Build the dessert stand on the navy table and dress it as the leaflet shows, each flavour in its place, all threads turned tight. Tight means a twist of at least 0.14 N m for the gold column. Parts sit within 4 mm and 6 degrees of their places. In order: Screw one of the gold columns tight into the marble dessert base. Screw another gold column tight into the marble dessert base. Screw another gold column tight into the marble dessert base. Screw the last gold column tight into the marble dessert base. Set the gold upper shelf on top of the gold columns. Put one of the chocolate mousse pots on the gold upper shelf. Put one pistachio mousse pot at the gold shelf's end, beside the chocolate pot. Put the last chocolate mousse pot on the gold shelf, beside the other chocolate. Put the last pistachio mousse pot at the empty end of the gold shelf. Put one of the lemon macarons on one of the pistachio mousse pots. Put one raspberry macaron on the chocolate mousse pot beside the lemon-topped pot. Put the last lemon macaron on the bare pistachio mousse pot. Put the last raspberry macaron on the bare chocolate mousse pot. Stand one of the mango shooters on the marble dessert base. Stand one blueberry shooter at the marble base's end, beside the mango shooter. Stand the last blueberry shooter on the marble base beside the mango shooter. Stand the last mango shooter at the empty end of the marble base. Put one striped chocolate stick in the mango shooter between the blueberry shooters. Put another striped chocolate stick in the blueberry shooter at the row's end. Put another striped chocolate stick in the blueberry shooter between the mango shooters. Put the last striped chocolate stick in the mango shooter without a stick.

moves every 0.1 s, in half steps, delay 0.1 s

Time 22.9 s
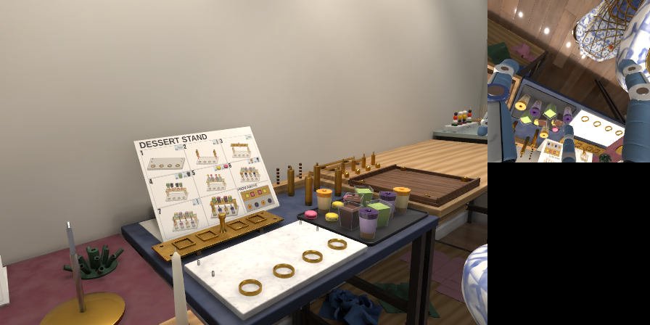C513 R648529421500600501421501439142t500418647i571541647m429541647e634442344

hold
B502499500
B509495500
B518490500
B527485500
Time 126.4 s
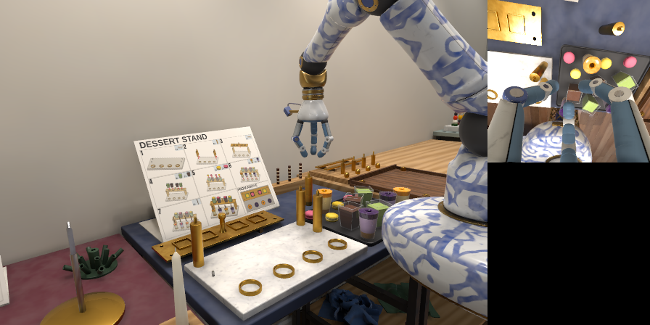C513 R548548487500600500594500534033t500476647i521512646m479512646e564460412

R510508596500398500500e506516591
R510524596500406502500e503528591
R510542586500424502500
R508562568502448502500
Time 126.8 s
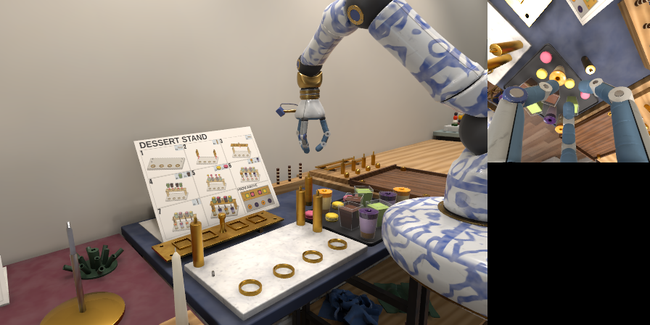C513 R550550507500600500547500588033t500476647i521512646m479512646e565464431

R505572546502468502500
R501576524502484502500
R500560508
R500530500
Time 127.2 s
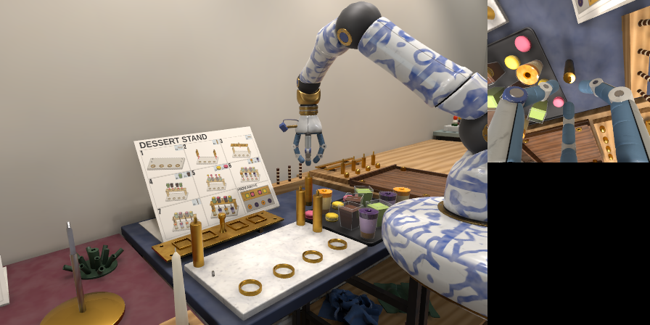C513 R551564518500600500521500598033t500476647i521512646m479512646e564472443

hold
hold
R500500500500500500500
R500512500t500497500i502501500m498501500
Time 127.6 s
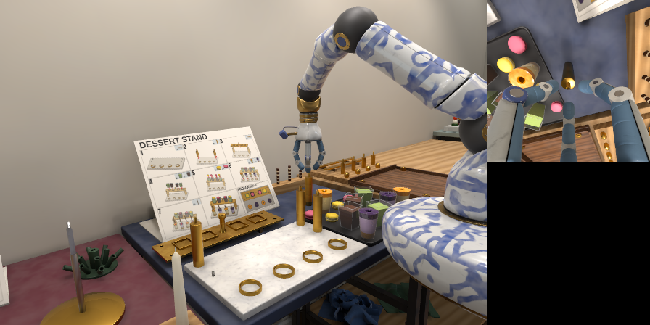C513 R551567518500600501521499598033t500476647i521512646m479512646e563473444

R502532500
R502544500
R502538498
R502524498
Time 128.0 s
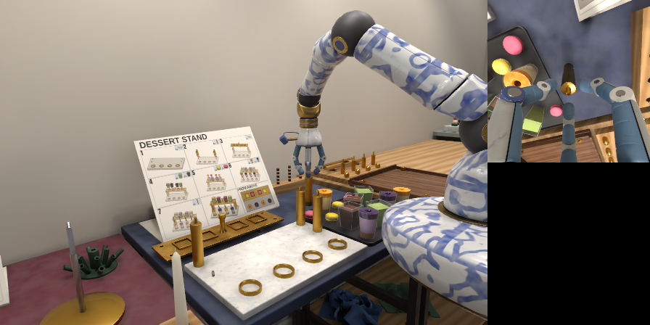C513 R551573518500600501521499598037t500473647i523513646m477513646e562476445

R500510500
hold
R500500500
hold
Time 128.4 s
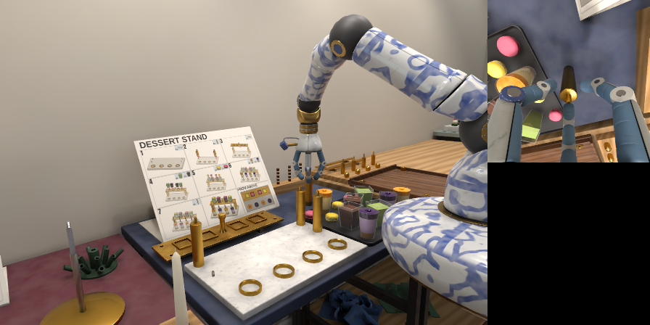C513 R551576518500600501521499598038t500473647i523513646m477513646e561477446

Rt500505500i496498500m504498500
hold
Rt500505500
Rt500505500i496498500m504498500
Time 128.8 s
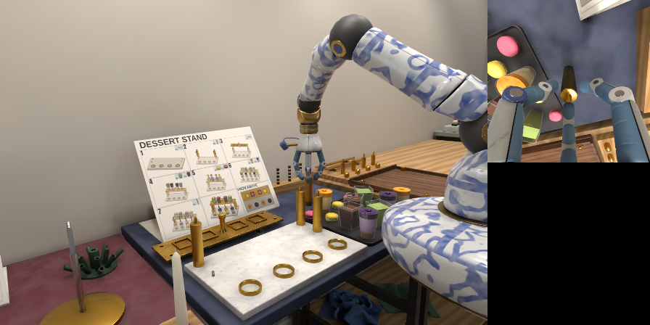C513 R551576518500600501521499598032t500476647i521512646m479512646e561477446

R500498500500498500500t500505500i496498500m504498500
Rt500505500i496498500m504498500
Rt500505500i496497500m504498500
R500500500t500502499i499499499m501499499
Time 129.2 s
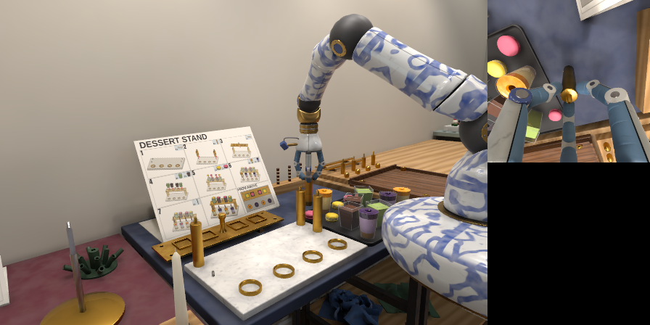C513 R551576518500600501520499598023t500482647i517510647m483510647e561477446

Rt500511495i487492493m513492493
Rt500520489i476486484m524486484
Rt500526484i469482477m531482477
hold
Rt500524485
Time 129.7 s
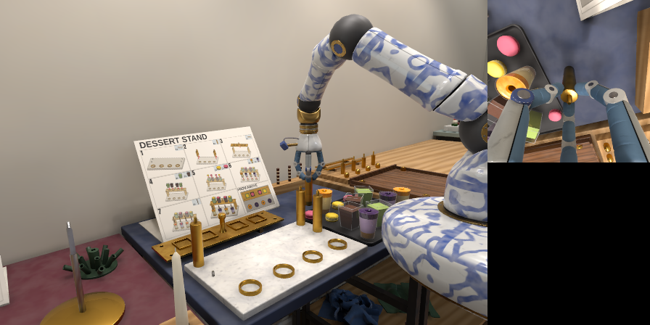C513 R551576518500600501520499598018t500484646i515509646m485509646e561477446

R500482498500498500500
R496454493500496500500e504482481
R488430480500486500500
R473420459500470500500
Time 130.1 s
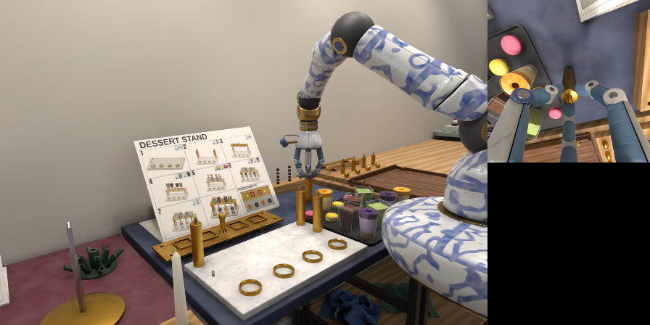C513 R551572518500600501519499598018t500484646i515509646m485510646e562475444

R461424441500452500500
R452432426500436498500
R449442419500422498500
R445450413498408498500
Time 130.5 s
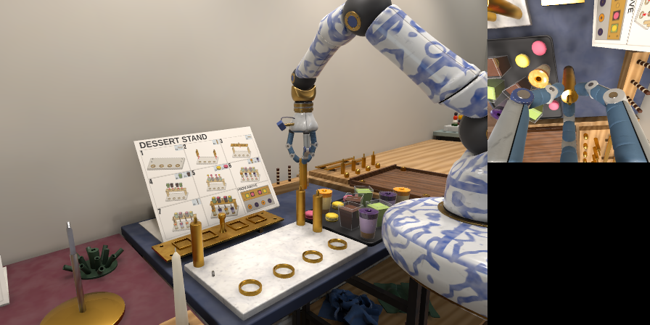C513 R543557506499600501487499599018t500484646i515509646m485510646e566464433

R443458412498398498500e527464454
R443466414498394498500e524472458
R446472417498394500500e524476467
R451474420498392500500
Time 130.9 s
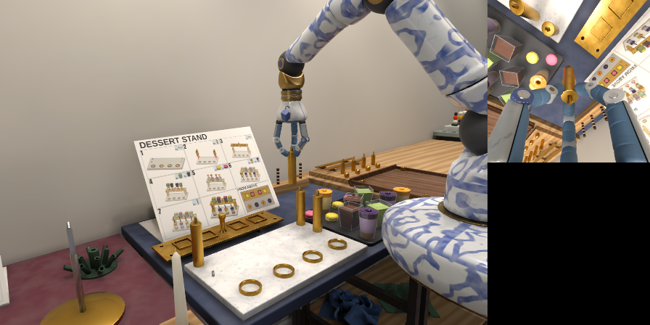C513 R532548488500600501426499568018t500485646i515509646m485510646e572456423

R452478424498392500500
R452480426500394498500
R454482428500394500500
R454482428498394500500
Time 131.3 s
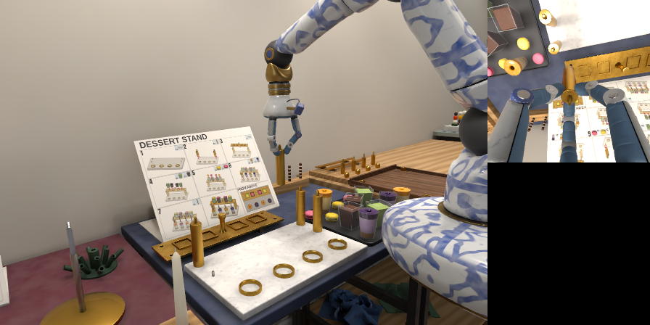C513 R522543472500600501400500496018t500485646i515509646m485510646e577453419

R455484430498394500500
R453486430498394500500e497500486
R454486428500392500500
R456490427500394500500
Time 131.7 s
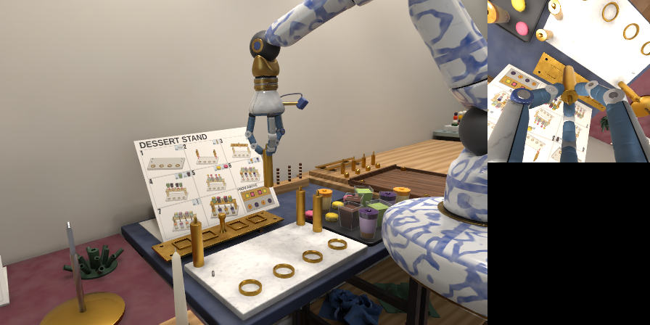C513 R511540455500600501439500421018t500485646i515509646m485510646e578452416

R454490428498394500500
R452494426498394500500
R449496423498394500500
R449500421500394500500
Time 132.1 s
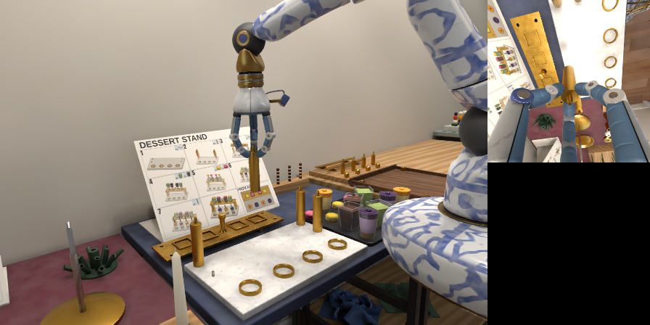C513 R502538442500600501502501400018t500485646i515509646m485510646e576453415

R448506417500394500500e469518486
R445514409498394500500e462522483
R443526410498402502500
R445542413498414502500
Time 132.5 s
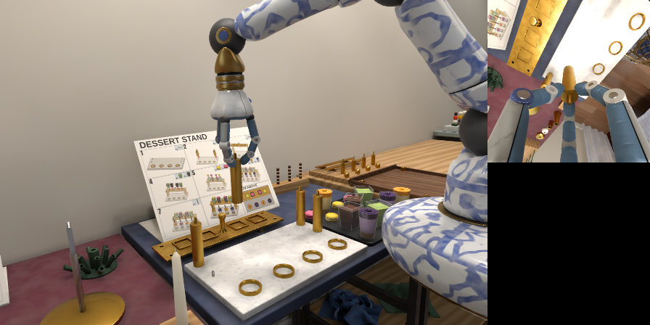C513 R491540424500600501571500429018t500485646i515509646m485510646e569457412

R452560426498432502500
R461578439498450500500
R475586458500470500500
R487584478500486502500
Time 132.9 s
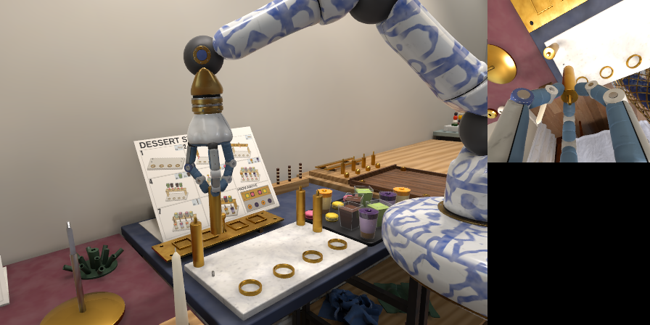C513 R481551408500600500597500474018t500485646i515509646m485510646e559465410

R496560493
R500528500498500502500
Rt500523487m530482477
hold
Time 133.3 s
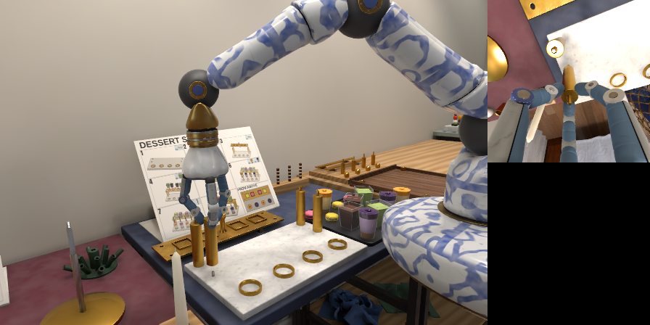C513 R479564405500600500598500481018t500485646i515509646m485510646e554470410

hold
hold
R498512502
R499526504
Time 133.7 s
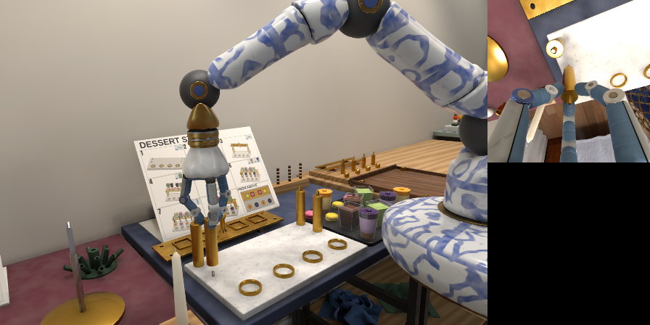C513 R479564405499600500598501480018t500484646i515509646m484509646e554470410

R499528504
R500522502
R502516500
R502514500
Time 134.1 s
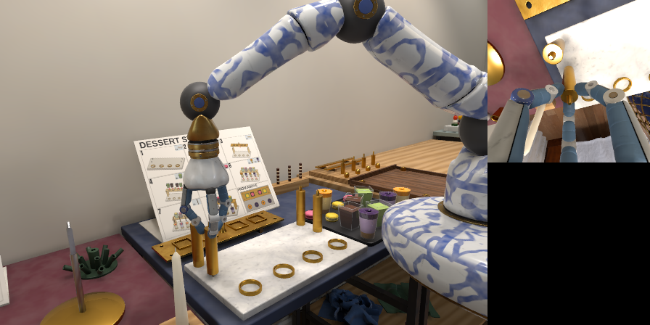C513 R479571405499600500598501480018t500484646i515509646m485509646e552472410

hold
hold
R500502500502522500500
R500502500502548500500e500502480
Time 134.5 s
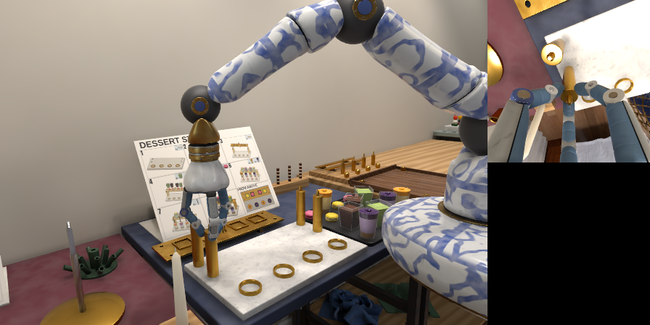C513 R479571405499600500598501479018t500484646i515509645m484509645e552472410

R502502500500576500500
R502502500500596500500
R500504500500608500500
R500504500500610500500i470484477m530483477e497502466
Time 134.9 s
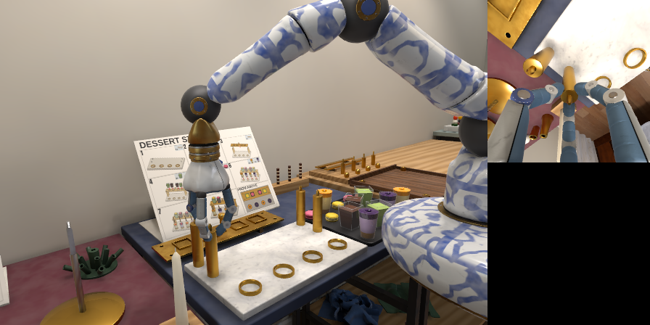C513 R479571405499600500571501429018t500484646i515509646m485509645e552472406

R500502500500610500500
R500502498502610500500
R500502500502612500500
R500502500500612500500
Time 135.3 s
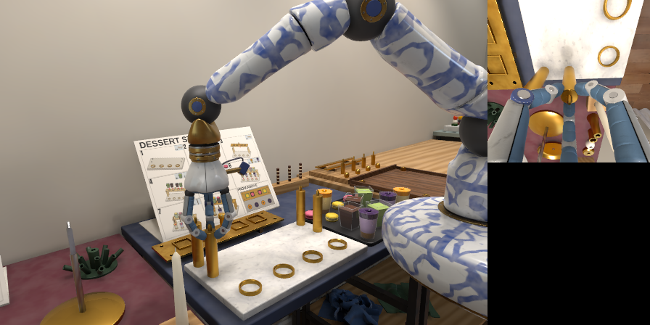C513 R479571405499600501500501400018t500484646i515509645m485510645e552472400

R500502500500610500500
R498502500500610500500e497510466
R498502500500610500500
R498502500500610502500
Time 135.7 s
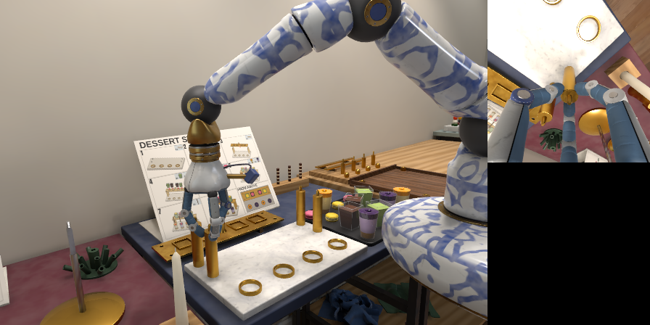C513 R480571405500600500429500430018t500484646i515509645m485509645e552473394

R498502500502610502500
R498502500502612500500
R498502500500610500500e496516470
R498502502500610502500
